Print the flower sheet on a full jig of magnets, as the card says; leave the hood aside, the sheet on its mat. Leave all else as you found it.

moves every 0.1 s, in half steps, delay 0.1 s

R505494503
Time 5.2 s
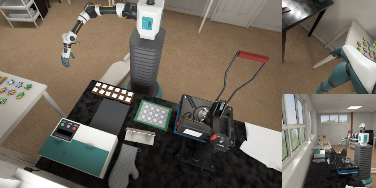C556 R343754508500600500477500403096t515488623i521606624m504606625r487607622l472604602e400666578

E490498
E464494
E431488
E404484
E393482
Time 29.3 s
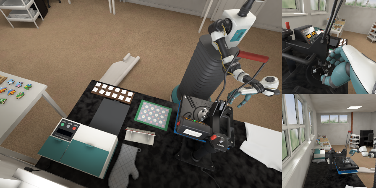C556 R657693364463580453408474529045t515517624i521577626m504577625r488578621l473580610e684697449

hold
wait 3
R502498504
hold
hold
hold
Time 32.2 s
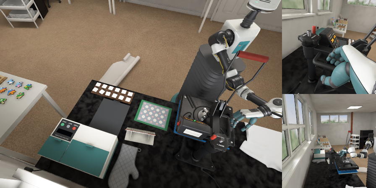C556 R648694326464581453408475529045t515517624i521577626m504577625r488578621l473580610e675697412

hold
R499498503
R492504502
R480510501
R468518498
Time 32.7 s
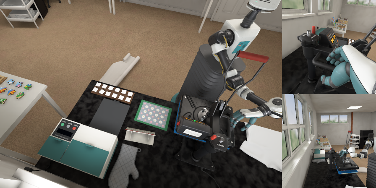C556 R647694326464581453408475529045t515517624i521577626m504577625r488578621l473580610e675697412

R462524494
R467528492
R477528489
R485526487
R489522487
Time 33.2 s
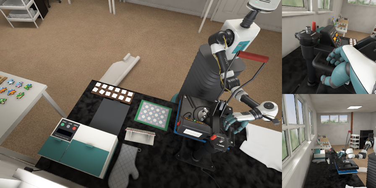C556 R639702324464581453408475529045t515517624i521577626m504577625r488578621l473580610e668701411

R493516490
R495510494
hold
hold
R502496504
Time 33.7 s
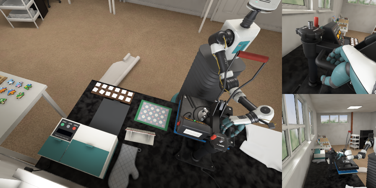C556 R637706321464581453408475529045t515517624i521577626m504577625r488578621l473580610e667701411

hold
hold
Rt500505500i500495500m500495500r500495500l500497500
hold
Rt500505500i500494500m500495500r500495500l500497500
Rt500504500i500494500m500495500r500495500l500497500
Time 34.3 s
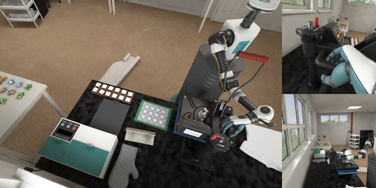C556 R637706321464581453408475529037t515521624i521573626m504573625r488573621l473577610e667701411

Rt500504500i500494500m500495500r500495500l500497500
Rt500504500i500494500m500495500r500495500l500497500
Rt500504500i500494500m500495500r500495500l500496500
Rt500504500i500494500m500495500r500495500l500496500
Rt499504500i500494500m500495500r500495500l500496500
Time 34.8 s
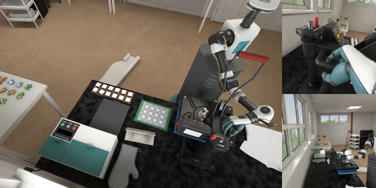C556 R637706321464581453408475529023t516526624i521564626m504565625r488566622l473572610e667701411

Rt499504500i500494500m500495500r500495500l500495500
Rt500504500i500494500m500495500r500495500l500495500
Rt500504500i500497500m500495500r500495500l500494500
Rt500505500i500499499m500495500r500495500l500494500
Rt500505500m500495500r500495500l500494500
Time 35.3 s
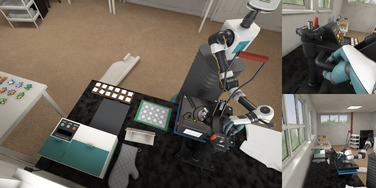C556 R637706321464581453408475529010t515532624i521558626m504557625r488558622l472564610e667701411

Rt500505500m500495500r500495500l500494500
Rt500505500m500495500r500495500l500494500
Rt500505500m500497500l500494500
Rt500505500l500495500
R495496507500496500500t500505498i500497499m500498499r500497500l500495499
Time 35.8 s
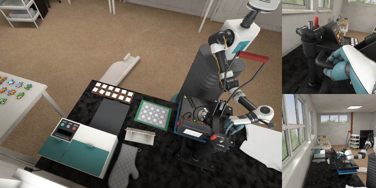C556 R637706321464581453408475529001t515539625i521559626m504551626r488551622l472555610e667701411

R482500513502488499500t502515494i499490497m500496498
R468504522506480499500t503526487i499485494m501493496
R459502534509472500500t504533482i499485493m501492495
R447496541510466502500t502533483m501495497
R437488544510464502500
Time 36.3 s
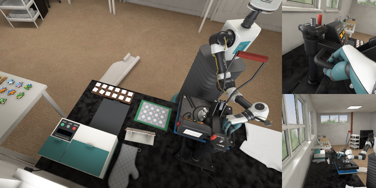C556 R634709324473583452404475511000t518540624i520550622m505543621r488548622l472551609e663712418

R428486544509464500500t502533483
R423486539509462500500
R425486528508460503500
R432486515509462505500
R439486508509462505500
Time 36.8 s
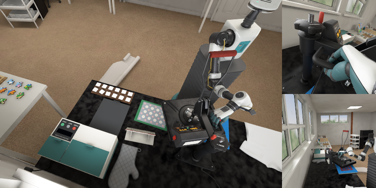C556 R622709333485587453406473480000t516541623i520550622m505543621r488548622l472551609e650721426

R445486502509462505500t503524489i500493497m499500500
R447484501510462506500t501515494i501498500m499503502
R449484500508462507500t503525488i500492497m499500500l501499500
R449484496506462508500t504530484i500489495m500498499
R447484492505462511500i499488494
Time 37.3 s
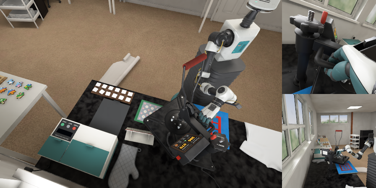C556 R608709334496591458422471445000t515542623i521551623m504544622r488548622l472550609e622722433

R445484487505462511500
R442486482505462511500i499489495
R444486476503462512500
R446484471503462512500
R453484467501462511500
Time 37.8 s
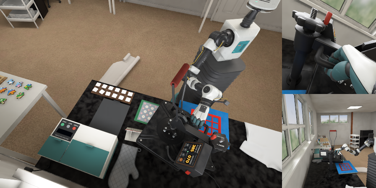C556 R597709332500592461445467424000t516542623i521551623m504543621r488548622l473551609e602715438

R457484466501462511500
R462482463499462512500
R465482459497464512500
R467482456495464513500
R470482452495464513500
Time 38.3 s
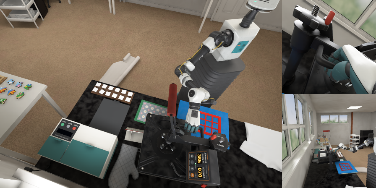C556 R585710323504592462480463409000t516543622i522551623m504543621r488548622l472552609e589703438

R474482451495464513500
R477482449493464512500
R483482452494466510500
R490480461495474507500
R497480475495484504500t503525488i499493496m500501500r499503500l500499500
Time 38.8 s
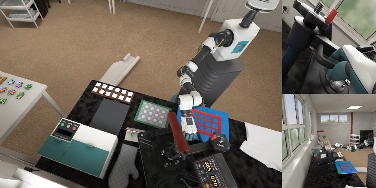C556 R579710312508591460514459410000t516543622i522551623m504543621r488548622l473553610e593695426

R502480490t501505497i499505500m500513503r499511501l498508501
Rt500481502i501520502m499524504r500521501l498517500
Rt499472502i501522502m498530504r500522500l499520499
Rt500472502i500520502m500518501r501515499l500514499
Rt500485500m501511500r500509499l501509499
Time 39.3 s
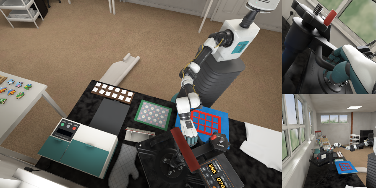C556 R579707309509590458519457412032t515523624i522571625m503570626r487570622l471573610e594694424

Rt500496500i499504500m501505500r500506500l501505499
Rt500501500r500504500
Rt500502500
hold
R501492506
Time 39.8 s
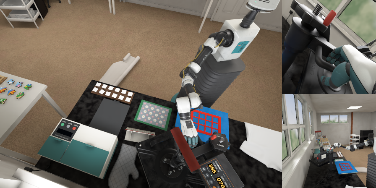C556 R579708309509591459518458411046t515516624i521577625m504577625r487578622l472580609e594694424

R501486511500502500500
R502478517500504500500
R501470524500504500500
R500462531502504499500
R498454537502504499500
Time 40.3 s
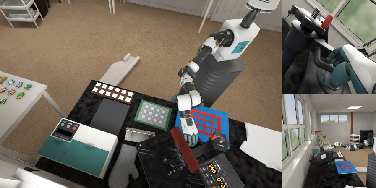C556 R578705312508591458516458411046t515516624i521577625m504577625r487578622l472580609e591694427

R498454537
R497458530
R499470521
R501484511
hold
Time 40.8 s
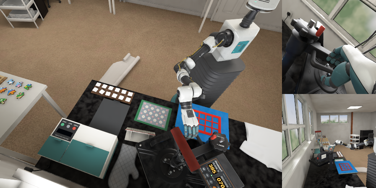C556 R577695319507591459514458410046t515516624i521577625m504577625r487578622l472580609e583690434

hold
hold
hold
Rt500497501i499504501m500496498r500499500
Rt500489502i498513502m501480487r500485494l501493500
Rt500479500i496521500m501472471r502467476l505473492
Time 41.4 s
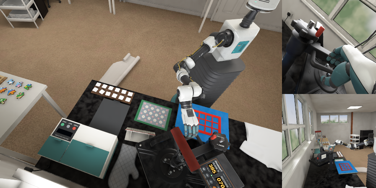C556 R577695319508591459514458410048t515514625i521580626m504574624r487577622l472579609e583690434

Rt500477498i495520498m502473458r502465457l507460470
Rt500483497i496515496m501487465r504480455l505469456
Rm500495480r501495470l503488463
Ri499503499m501499492r500500488l501499483
Ri500501500r500501496
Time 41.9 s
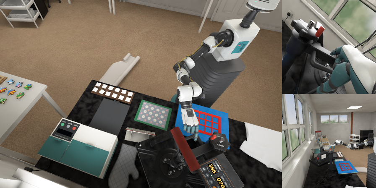C556 R577695319508591459514458410071t515489623i515605624m505544576r490540569l478538564e583690434

Rr500500498l501500498
R502492504
R502478504e498484501
R502460504l500500499e500466500
R502446504e504454498
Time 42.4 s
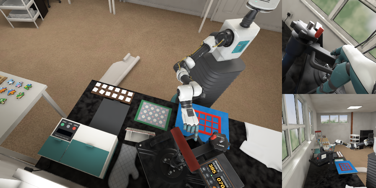C556 R577691319508591459514458410071t515488623i515606624m507543574r490540566l479538561e583687434

R504452503e504456498
R504462503l500501499e504460500
R501476502500502500500e503472501
R501492502
hold
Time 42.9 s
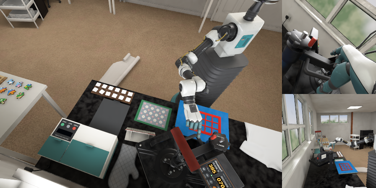C556 R577683319507591459514458410071t515488623i515606624m507543574r490540566l479539560e584679434

hold
hold
hold
hold
B499499501
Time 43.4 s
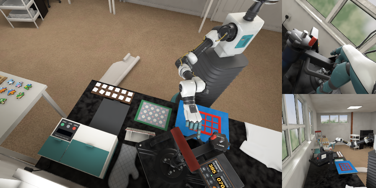C556 R577684319507591459514458410071t515488623i515606624m507543574r490540566l479539560e584679434

B495495504
B489489508
B483484512
B478479516
B475476518
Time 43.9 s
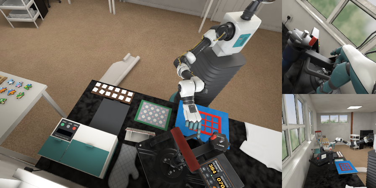C556 R575684321509591459517458411071t515488623i515606624m507543574r490540566l479539560e577679436

B474474520
B473474520
B474475519
B477477518
B481481515
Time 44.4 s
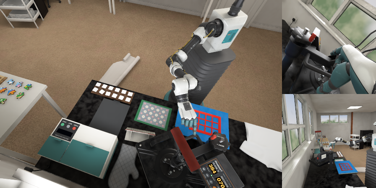C556 R571684324512591460523458412071t515488623i515606624m507543574r490540566l479539560e566679438

B486486511
B492492506
B497497502
hold
hold
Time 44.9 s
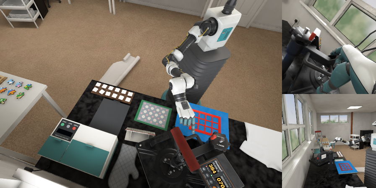C556 R570683325513591460525458413071t515488623i515606624m507543574r490540566l479539560e562679439

hold
hold
hold
hold
hold
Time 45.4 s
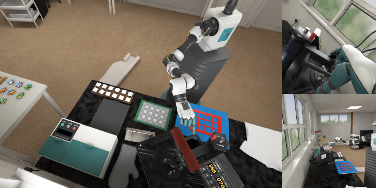C556 R570684324513591460525458413071t515488623i515606624m507543574r490540566l479539560e562679439

hold
hold
hold
hold
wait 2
R491506510504506499500t500504501i500498500
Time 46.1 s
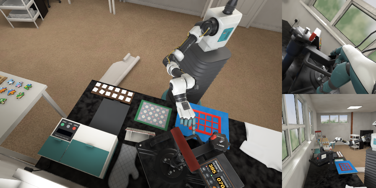C556 R570684324513591460525458413071t515488623i515606624m507543574r490540566l479539560e562679439

R478520516508514499500t500516501i500489502
R462538525512524498500t500517498i500487502
R452548533514532497500t500514494i500485495
R443556538516534499500t500512487i499489491
R446554539516534499500t501510486i501488483
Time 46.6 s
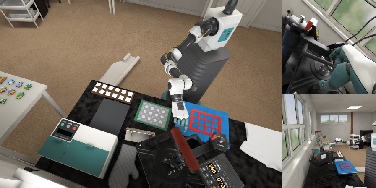C556 R563692329508594466510465407046t515506621i515590625m507543574r490540566l479539560e557679444

R446556541516534497500t500505491i501491487
R447556543514536497500t500504494i500497492
R445558544514536497500t499501499i499500500
R446558546515536499500t501509497i501493498m500500498r500500498l500500498
R444558548515536499500t501503499i501496498m499500500r500501500l500500499
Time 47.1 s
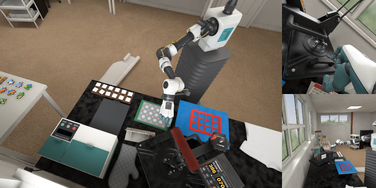C556 R548707339502597477480478405029t516516607i516578608m507543574r490540566l479539560e549676454

R446558552512536498500t501508498i502491496m500500498r500500498l500500498
R446556554510536499500t500497500i500503501m500500501r500500501l500500501
R446558558510538499500
R446558560510538499500
R447556562510538499500i499502500r500500501
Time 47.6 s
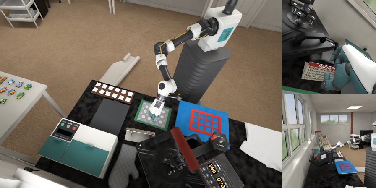C556 R533723353498599488450488414024t516520606i517574607m506543574r490540565l478539559e544671461

R448556566510538499500t500499500
R448556570508538499500
R448554572508538499500
R449552574506538500500
R449550580506538498500
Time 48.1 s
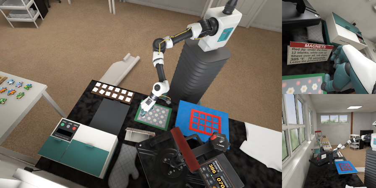C556 R517740371496600498422496438027t516518606i516576607m506543574r490540566l478539560e541667467

R450548582504538499500
R451546586504538501500
R453544587504538501500
R454540589504536499500
R457538592502536499500
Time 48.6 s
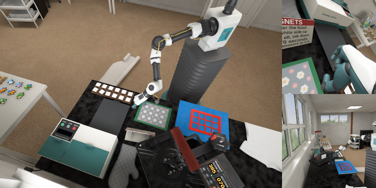C556 R504754392497600502405498467027t516518606i516576607m506543574r490540566l478539560e539663470

R458536594502536499500
R460534596500536500500
R463532597500536500500
R464530601500536500500
R466528600497534499500
